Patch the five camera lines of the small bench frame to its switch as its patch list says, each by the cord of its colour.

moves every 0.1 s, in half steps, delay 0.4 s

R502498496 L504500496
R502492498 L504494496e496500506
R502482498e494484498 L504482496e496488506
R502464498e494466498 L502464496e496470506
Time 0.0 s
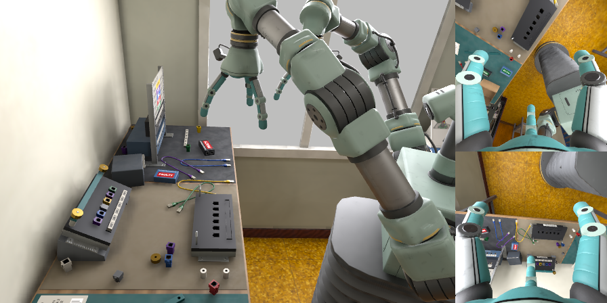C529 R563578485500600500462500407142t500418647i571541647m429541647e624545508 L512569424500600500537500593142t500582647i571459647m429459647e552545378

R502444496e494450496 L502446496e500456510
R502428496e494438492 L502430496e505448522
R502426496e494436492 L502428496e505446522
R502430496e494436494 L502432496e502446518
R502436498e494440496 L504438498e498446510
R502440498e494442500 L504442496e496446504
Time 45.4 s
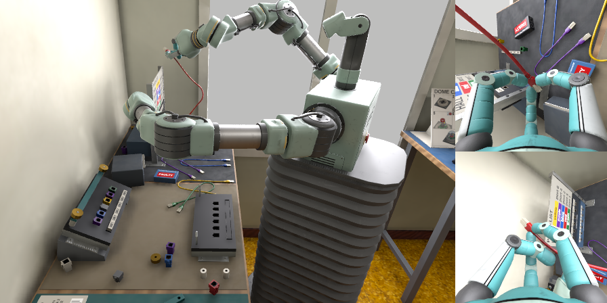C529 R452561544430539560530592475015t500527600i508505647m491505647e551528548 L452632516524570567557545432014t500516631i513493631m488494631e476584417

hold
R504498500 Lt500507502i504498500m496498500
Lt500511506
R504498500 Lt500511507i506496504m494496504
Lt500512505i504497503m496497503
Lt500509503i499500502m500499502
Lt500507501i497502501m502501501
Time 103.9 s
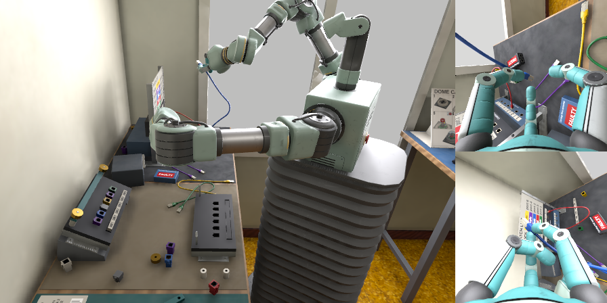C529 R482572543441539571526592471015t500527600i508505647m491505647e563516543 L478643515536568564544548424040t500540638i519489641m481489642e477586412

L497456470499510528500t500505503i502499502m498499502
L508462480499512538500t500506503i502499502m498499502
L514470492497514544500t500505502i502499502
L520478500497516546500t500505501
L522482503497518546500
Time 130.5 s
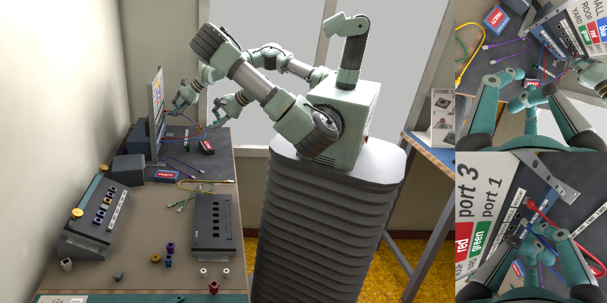C529 R446635580433574497574567505015t500527600i508505647m491505647e552571595 L492621527434571527435429527031t500472602i518489647m482490646e493540468

hold
hold
hold
hold
R500498496
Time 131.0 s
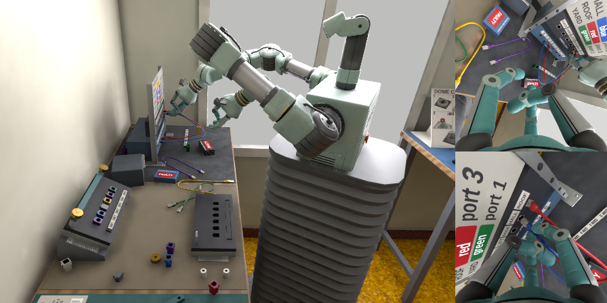C529 R443635580433574498574567505015t500527600i508505647m491505647e551572593 L492621527434571527435429527031t500472602i518489647m482490646e493540468

R496498496500500502500
R494498496
R492498496
hold
hold
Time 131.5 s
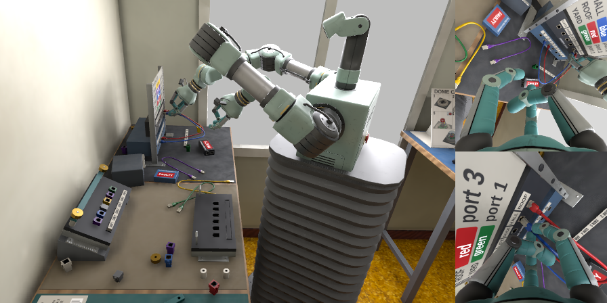C529 R443635580432574498574568505015t500527600i508505647m491505647e550572593 L492621527434571527435429527031t500472602i518489647m482490646e493540468

hold
hold
hold
hold
hold
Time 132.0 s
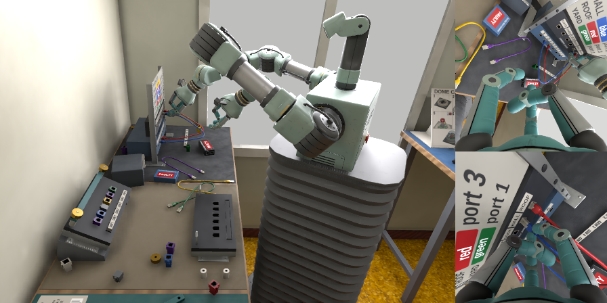C529 R442635580432573498573568505016t500528600i508507647m491506647e550573592 L492621527434571527435429527031t500472602i518489647m482490646e493540468

R504496498
R508496498500500500500
R510494500498500498500
R510494500494500496500
hold
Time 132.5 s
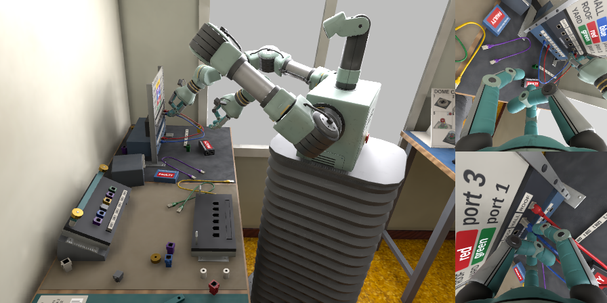C529 R442635580432573498573568505016t500527600i508507647m491506647e549573592 L492621527434571527435429527031t500472602i518489647m482490646e493540468

R506496498
hold
hold
R500496496504498496500
R498496496508498494500
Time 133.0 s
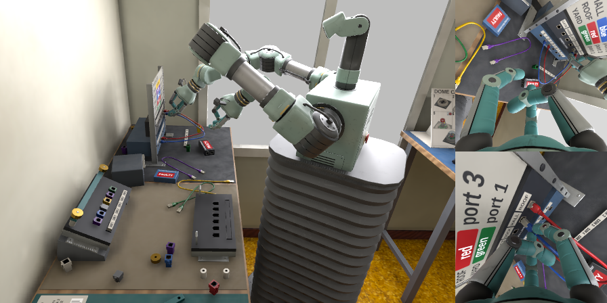C529 R443635580433574496574567503016t500528600i508507647m491506647e550573593 L492621527434571527435429527031t500472602i518489647m482490646e493540468

R494496496
R494498496
R496498498
L502498498
hold
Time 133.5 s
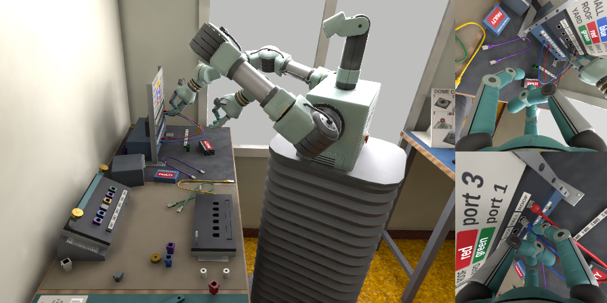C529 R443635580434575496575566504016t500527600i508507647m491506647e550574593 L492621527434571527435429527031t500472602i518489647m482490646e493540468

hold
R496494498
R492492496500500498500
hold
hold
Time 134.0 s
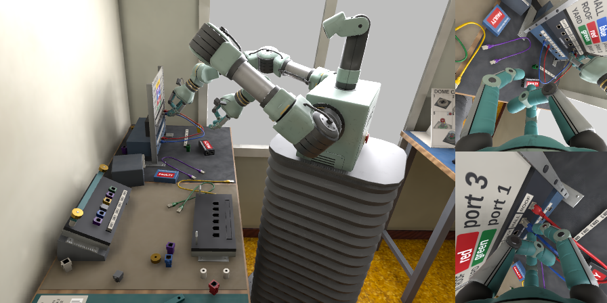C529 R442635580435576498576565506016t500528600i508507647m491506647e548574591 L492621527434571527435429527031t500472602i518489647m482490646e493540468

hold
hold
R492498496500500502500
R486498496e486510482
hold
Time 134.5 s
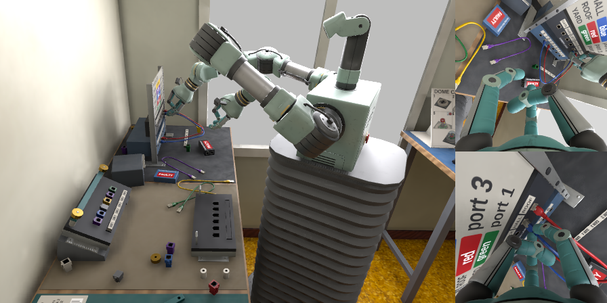C529 R441634580436577498577564506017t500527600i508507647m491507647e547575590 L492621527434570527435429527031t500472602i518489647m482490646e493540468

hold
Ri480494489m520493489
Rt500501501
Rt500501502
Ri480493489m515494492
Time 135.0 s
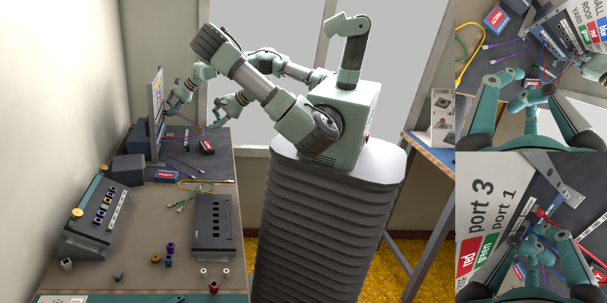C529 R440634580436577498577564506019t500528600i508509647m491509647e546575589 L492621527434570527435429527031t500472602i518489647m482490646e493540468

Ri484494492
hold
R490492494498502502500
R488490492498504500500
R486488492
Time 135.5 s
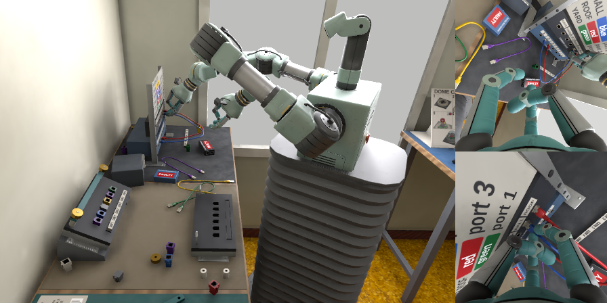C529 R440634580436577498577564506020t500528602i508510648m491510647e546575588 L492621527434570527435429527031t500472602i518489647m482490646e493540468

R490492492
hold
hold
hold
hold
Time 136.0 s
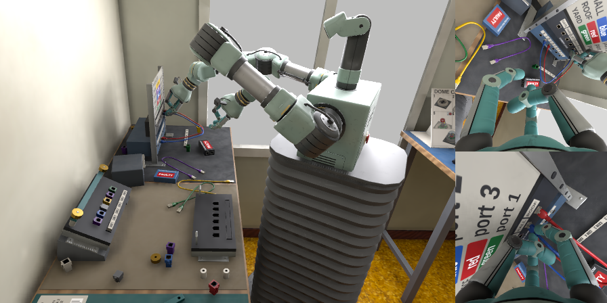C529 R438634580436577498577564505021t500529602i508511648m490510648e545575587 L492621527434571526435429527031t500472602i518489647m482490646e493540468

hold
hold
R504498496
R510502496
R512502498
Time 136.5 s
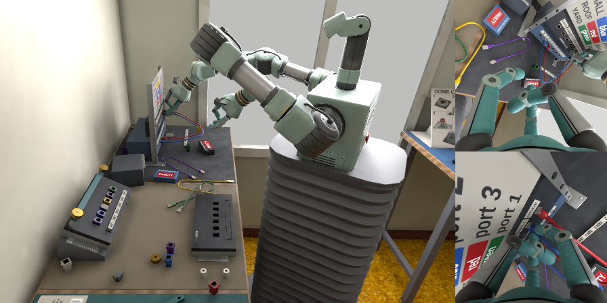C529 R438634580437577498577563504021t500528602i508511648m491511648e545575587 L492621527434570527435429527031t500472602i518489647m482490646e493540468

Rt500499499
Ri484496492m515497493
hold
Rt500500501
hold
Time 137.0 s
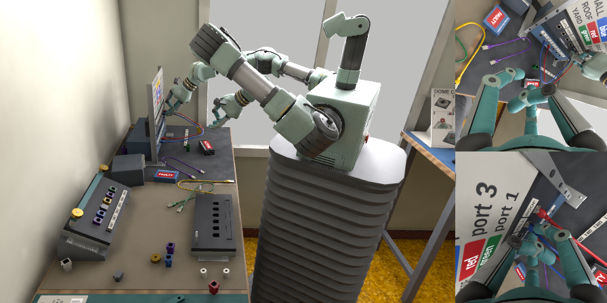C529 R439634580436577498577564504019t500529602i508508648m491508647e546574588 L492621527434571527435429527031t500472602i518489647m482490646e493540468

Ri503503500m496503500
Rt500500498i507504500m493504500
Rm493504499
Ri507504499m493504499
Ri505501500m496501500
Ri504500500
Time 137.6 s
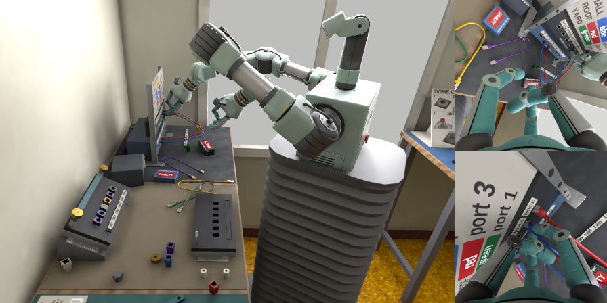C529 R439634580436577498577564504018t500528602i509508648m490508647e546574589 L492621527434571527435429527031t500472602i518489647m482490646e493540468

Ri503499500m499499500
Rt500500501m500499500
Rt500500502
hold
hold
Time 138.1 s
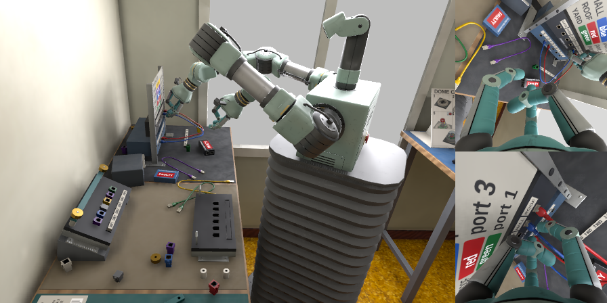C529 R439634580436577498577564504029t500528600i515511647m482512647e546574589 L492621527434571527435429527031t500472602i518489647m482490646e493540468

R502498498
Re494506496 Le488512498
Re494502496 Le486510502
Re492498496 L502500500e484506508
Re492494496 Le484498514
R502500500e492492496 Le484496520
Re490490496 Le483494522
Re490488494 Le483494522
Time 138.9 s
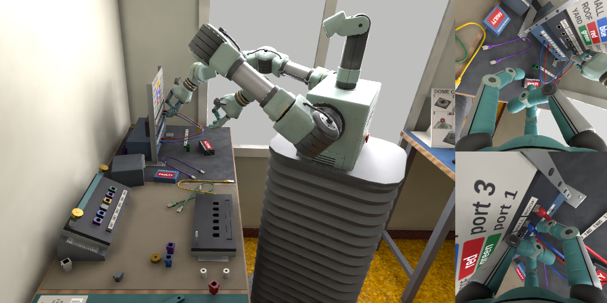C529 R439634580436577498577564504029t500528602i516511646m482511647e546574588 L492621527434571527435429527031t500472602i518489647m482490646e492541468

Re490488494 Le483494522
Re490488494 Le485494522
R504498498e492488492 Le484494520
Re492490492 L502498498e484496518
Re492490492 Le484496516
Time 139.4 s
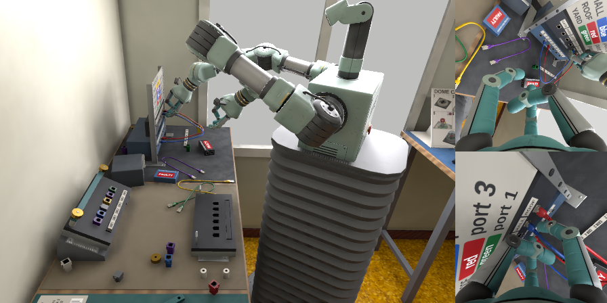C529 R439634580436577498577564504029t500528602i516511646m482511647e545570588 L492621527434571527435429527031t500472602i518489647m482490646e490539472

Re492492490 L504498498e486498516
Re492494490 Le488498512
R504496498e494498490 Le490500508
Re492504492 L502496498
hold
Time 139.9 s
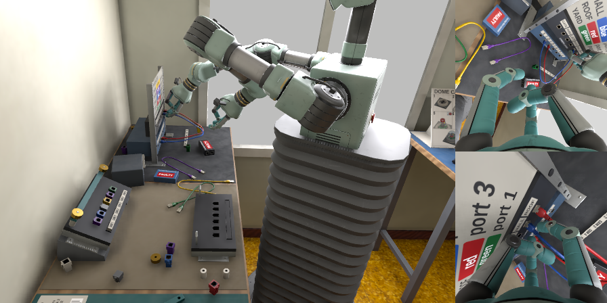C529 R439634580436577498577564504029t500528602i516511646m482511647e544566588 L492621527434571527435429527031t500472602i518489647m482490646e488537477

L502496500
hold
hold
hold
R514482498 L500500498498492494500t500504505i506497500m494496500
